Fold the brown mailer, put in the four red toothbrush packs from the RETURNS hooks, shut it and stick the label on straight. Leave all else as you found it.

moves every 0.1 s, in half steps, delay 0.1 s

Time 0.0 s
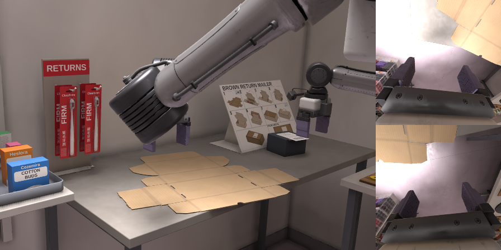C513 R595577558500600500575500566094e673536531 L486573498500600500575500566094e482532417

hold
L500498500
R500498500e500506502 Le498506500
Re500514506 Le496514502
Re500520508 Le492520502
Re500524510 Le492522502
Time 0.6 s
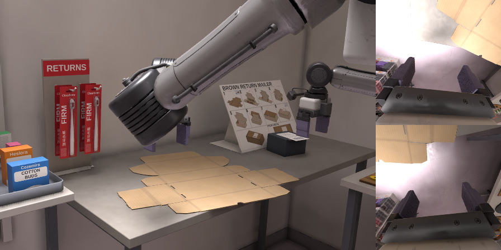C513 R595577557500600500575500566094e673538532 L486573498500600500575500566094e482533417

Re500526510 Le492524504
Re498528510 Le492526504
Re498528510 Le492526504
Re498526510 L500500500e492522504
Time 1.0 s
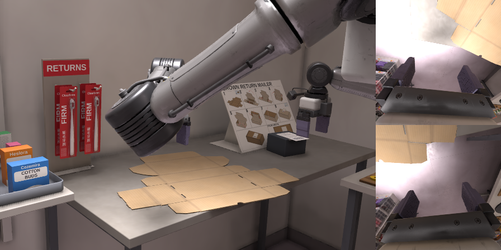C513 R596577558500600500575500566094e673543534 L486573498500600500575500566094e480538418

R500500500e498522508 Le494518504
R500502500e498516506 Le496514502
hold
hold
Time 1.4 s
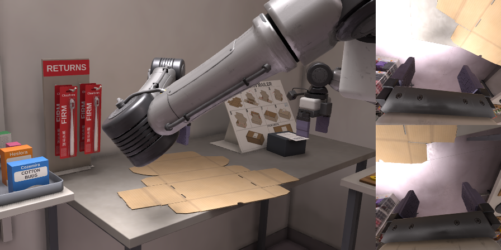C513 R595577558500600500575500566094e672548535 L486573498500600500575500566094e479543419

hold
hold
L500502500
hold
B503500498
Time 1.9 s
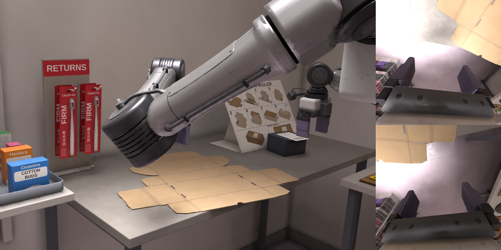C513 R595577558500600500575500566094e672548535 L486573498500600500575500566094e479543419

B512500490
B524500480
B537500470
B548501461
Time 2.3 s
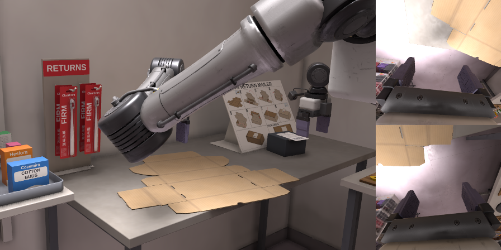C513 R597577562500600500578500563094e672548537 L485574508500600500578500563094e475543426

B556503454
B560506450
B562508448
B561509448
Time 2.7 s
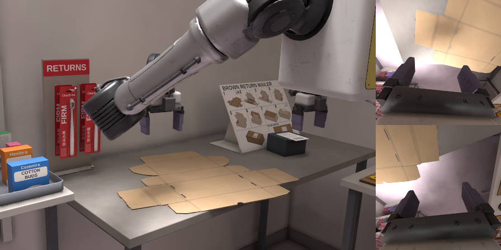C513 R599577580500600500586500551094e671548544 L480573541500600500586500551094e461543459

B557511450
B551513455
B542512462
B532510471
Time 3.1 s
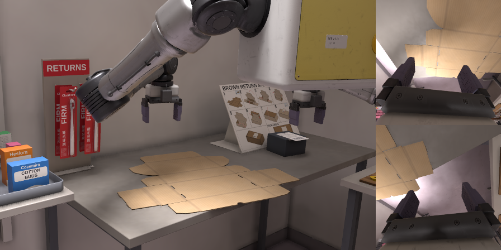C513 R601577595500600500592500538094e667548549 L479573574500600500592500538094e447543497

B520507480
B509503491
hold
hold
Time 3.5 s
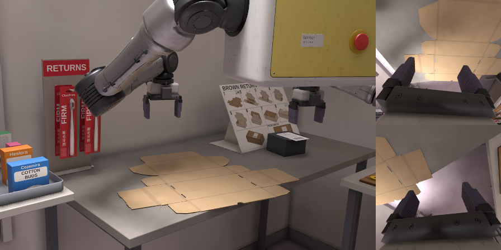C513 R602577599500600500594500534094e666548550 L479573584500600500594500534094e443543512

hold
hold
hold
hold
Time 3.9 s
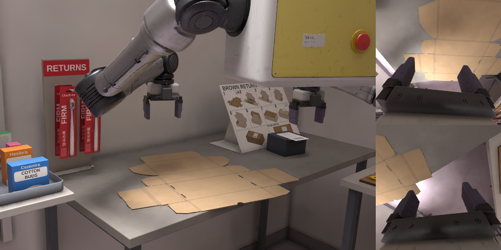C513 R602577599500600500594500534094e666548550 L479573583500600500594500534094e443543512

R488516480500498500460e508492500 L507516468500498500460e477494479
R473532461500496502460e510496494 L514534434500496498460e467504451
R463546441498494504460 L520550402500494498460
R456554431498492504500 L525556387502494496460
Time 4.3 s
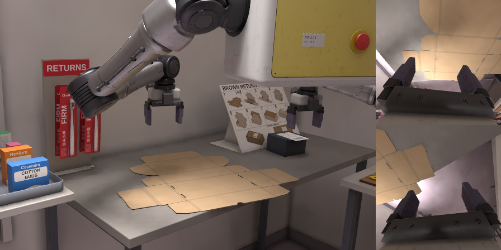C513 R600580595500600500594500535094e667547550 L480577577501600500594499535092e439543507

R454556427498492502461 L527558383502494496467
R454558429498494502500 L525558383500494496500
R454558429498494504500 L525560383500492498500
R454558429500492504500 L527560383500492498500
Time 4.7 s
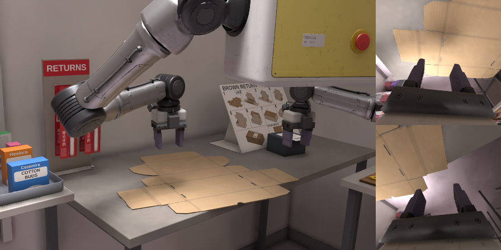C513 R589594578497600498591503540057e664554543 L487590549503600502592497540052e435550487

R456560431500492504500 L527560383500494496500
R459564439498494502500 L523562387502494496500
R467576453498496502500 L522578403502494498500
R479584468500496502500 L518594428500496498500
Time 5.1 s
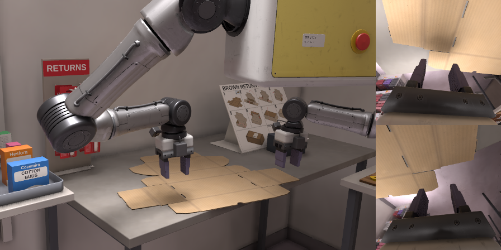C513 R580607564495600497589506545050e658562535 L492604525505600503589494545050e434553467

R492576486 L515592462
R496560498 L508576490
R498540502 L502550504
R500526502 L498528504
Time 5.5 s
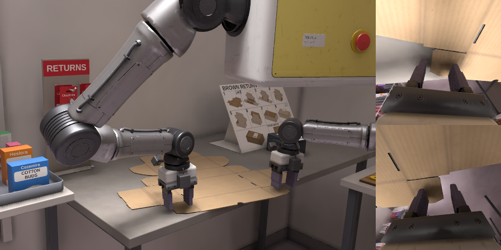C513 R578623561495600497589506546050e655566530 L495622517506600503589494546050e438556458

R500512500 L500512500
hold
hold
R492502494 L504504502
R482498488 L510500504
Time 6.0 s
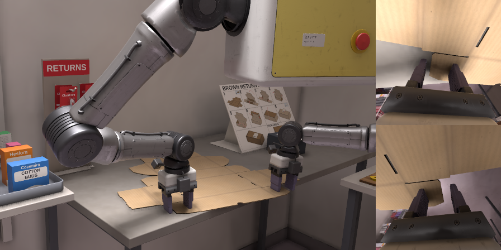C513 R577624561494600497588507546050e655566530 L495624518505600502589494546050e439557458

R474500485 L518500510
R478500489 L520500514
R490500488500508500500 L509500522502506498500
R494500486500514500500 L495500534502514498500
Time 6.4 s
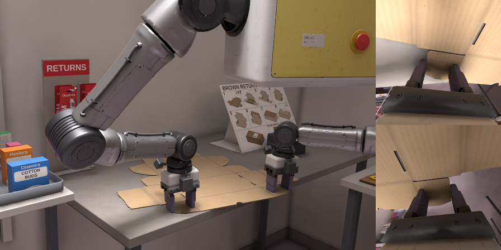C513 R573624559495600498589506546050e651568529 L496624519504600502589495546051e441559459

R492500482498516502500 L487500540502518498500
R490500484498516502500 L485500540502516496500
R500500490 L485498522502510496500
R506494496500498502513 L484494512502508498540
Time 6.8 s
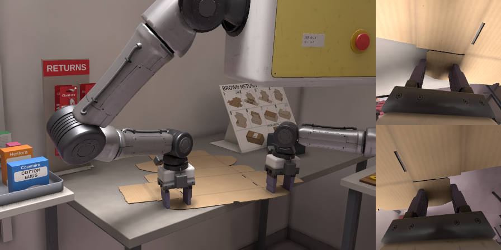C513 R574624557495600498593505536051e651569526 L493624525505600501593495536052e439558464

R496470494508472498500 L493472526502522500540
R474452483516444494500 L505452552502542502540
R449464473522418489500 L518462584500566502540
R435488466526400487500 L525486605500584502540
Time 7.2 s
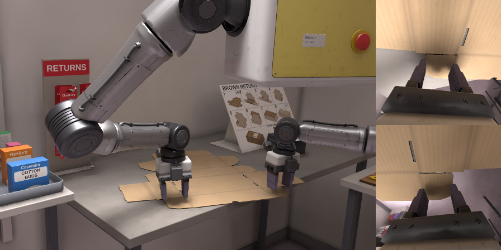C513 R572618554497600503584501554053e651568529 L492618531505600502598494519051e437556470

R429500460528392485500 L529500615502590504534
R427502458530390485500e441500553 L531504613502592504500
R425502458530390485500 L531504613502592504500
R431508464526398487500 L529502615502592504500
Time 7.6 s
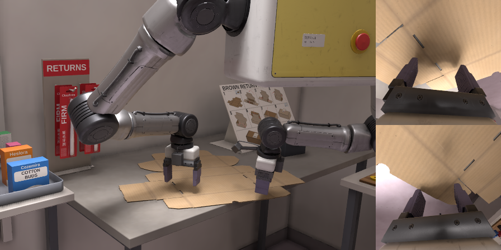C513 R557617546497597522521479595064e640569539 L498617555503600500589497455087e444554495

R451530477516430492500 L529500615502592504500
R476548493508466496500 L529504605502586502500
R494536500502488498500 L520518566502554502500
R500514500 L507534522
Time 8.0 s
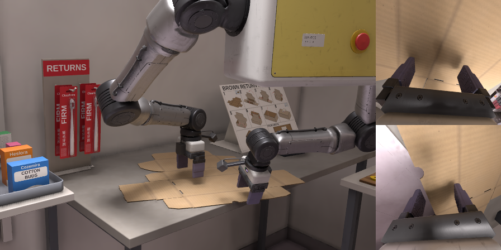C513 R546623541489594532469466589064e630569545 L504618579501600500542499409094e455549518

L498540496500504500500
L500534494
L500518500
hold
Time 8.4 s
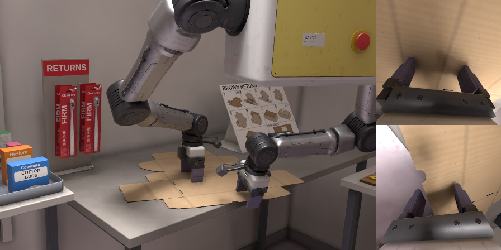C513 R546624541489594532467466588064e630569545 L505623582500600500534500406094e460550520

R502500500
hold
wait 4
R504498502
hold
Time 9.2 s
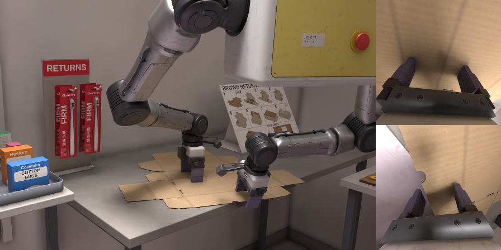C513 R546624541489594532468466588064e630569545 L505623582500600500534500406094e460550520

hold
R502500500
hold
R502500502
R498500512
R494496520
R494484516
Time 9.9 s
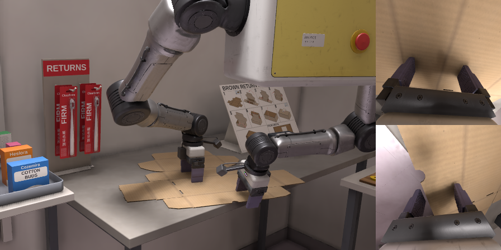C513 R546624541489594532467466588064e630569545 L505623582500600500534500406094e460550520

R498470508
R498458510
R496450516
R493446528
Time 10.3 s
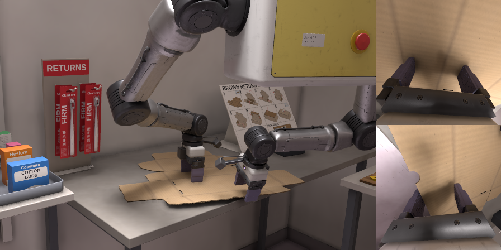C513 R545620544489594532467467588065e630568547 L505623582500600500534500406094e460550520

R487446536e489484534
R481450548
R477456559
R476468565
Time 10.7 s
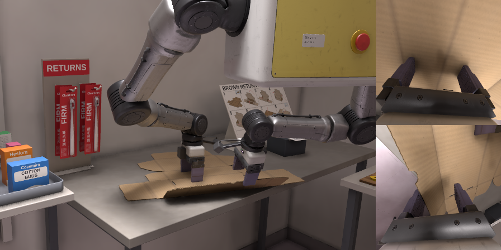C513 R543608550489594531467467588065e628565553 L505623583500600500534500406094e460550520

R476484567 L502518494500500500500
R476498565506500504500
R477510563510500504500
R481524556510500504500
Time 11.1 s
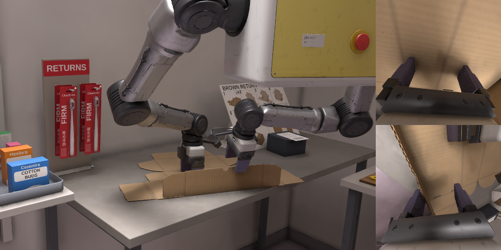C513 R538604563488594532467466588064e625562559 L505623583500600500534500406094e460550520

R485532550510500504500
R489536538510500504500
R493536526510500504500
R496532518
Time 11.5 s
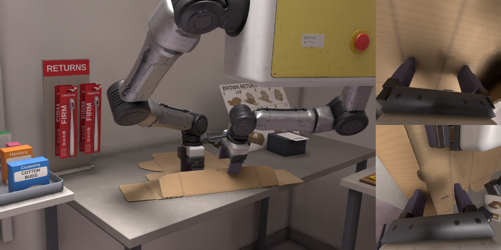C513 R534609573486592537468460586064e622561560 L505623583500600500534500406094e460550520

R498534516
R500524510
R502510502
R508488486500500500500
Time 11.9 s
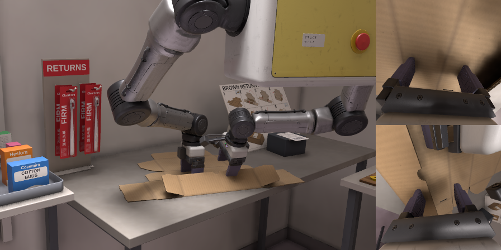C513 R533612575486591539468459586064e622561560 L505623583500600500534500406094e460550520

R515466466494500498500
R521462447492500496500
R525470437490500496500e514500494 L502512494
R526476433 L502482494
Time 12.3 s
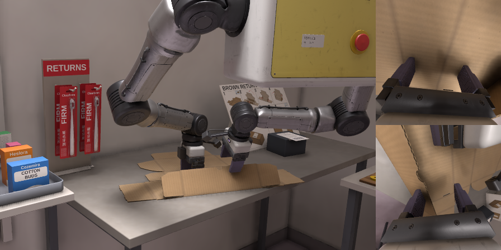C513 R536606568487593535468463587064e624562560 L505623583500600500534500406094e460550520

R526480435496508500490 L500446492500494500500e470478501
R529488453490546504500 L494406484500462500500
R530492481480586508500 L487392472500424500460
R538494497476606511500 L483418454500400500500
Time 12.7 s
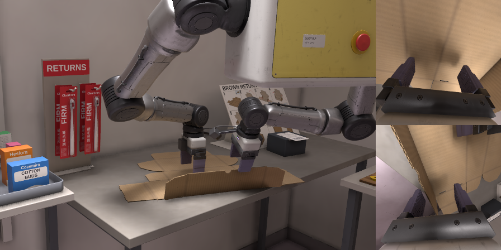C513 R542602556491595531481468593064e627565555 L505613581500600500545500411094e454547519

R544494505476610513500 L481456438500388500500
R546494509476610513500 L480482428498384500500
R544492511476608513500 L476490427500384500500
R542494511480608514500e514522432 L474492427502384498500e480532416
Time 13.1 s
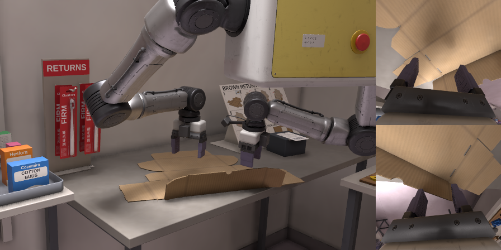C513 R551600557501599515557487581054e629572540 L501600569500600500595500469075e447550507

R542498509486610516500 L474496427504386496500e482530410
R546502507494610518500 L476502425508386494500e488532398
R548506505500610520500 L476508425514386492500e493532386
R548508503506610520500 L476510425518388492500e499528378
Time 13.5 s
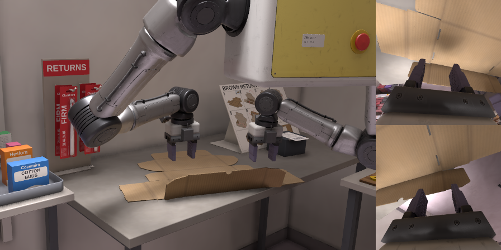C513 R560599559496600504599504513054e633577523 L495599553502600505586496551054e443557488

R548510503508610520500 L474512425520388492500e507522376
R550510505510610520500 L474510427520388490500
R550510505510606518500 L472510427520390490500
R542508503510588514500 L477508439516408494500
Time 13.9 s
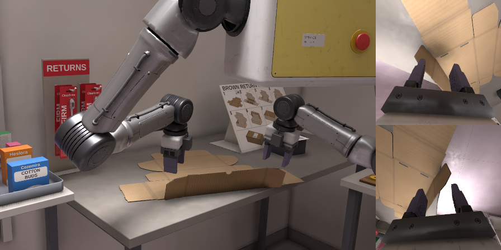C513 R571601560488598515575519437054e634578499 L490601537499598519519481596054e445562461

R530504503508566512500 L483508454512432496500
R514502506506536506500 L491504478508462498500e513502462
R504500504502512502500
hold
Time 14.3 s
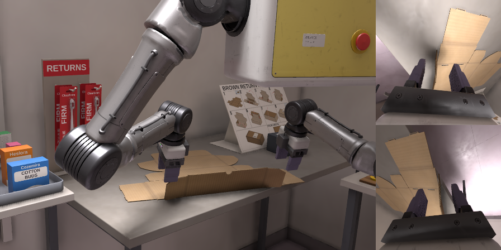C513 R578602560490596525534527410054e628578484 L486602527491596526467472590054e450564444

hold
hold
hold
hold
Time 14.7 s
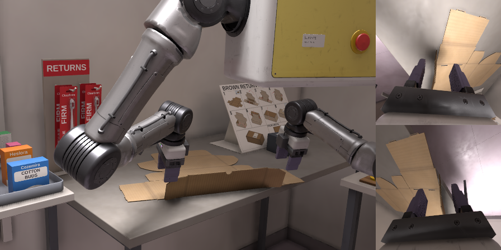C513 R578602560490596525533527410054e628578483 L486602527490596526467472590054e450564444

hold
R498500500
R496502500
hold
hold
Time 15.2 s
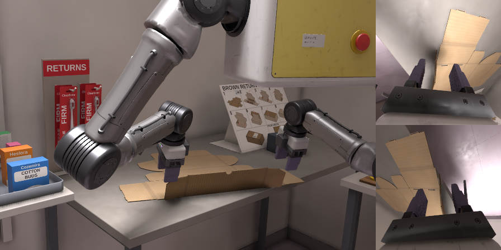C513 R578602561490596525533527410054e627578484 L486602527490596526467472590054e450564444

hold
R500530504502516504500 L502532504504482496500
R500560510502530510468e481496474 L502562508508468492468
R498566508500522508500e486498484 L502566510506476494500
R498550512500508502460e494500500 L498550512502490498460
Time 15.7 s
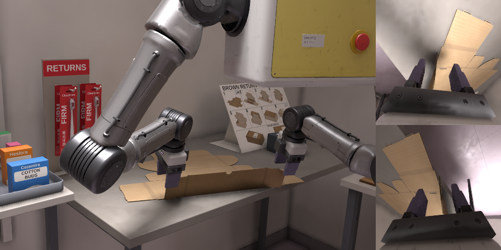C513 R578609562490596527522529407054e625578481 L486609528490596527456471585054e454566442

R496526512500502500460 L496526512500498500460
R496508504500500500460 L496508504500500500460
R498502498500500500463 L500502498500500500460
L500500498500500500463
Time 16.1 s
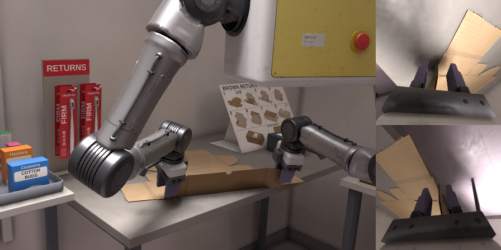C513 R577615564490596528518529406028e624578481 L486615530490596527452471583037e457567443

hold
hold
L500500500
hold
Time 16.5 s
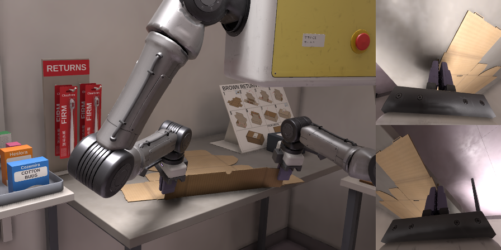C513 R577616563490596528518529406002e624578481 L486615530490596527452471583003e457567443

hold
R500498502500496500500 L500498502500504500500
R494494516504472492500 L494494516498528508500
R487490532506444484500 L489490534494556516500
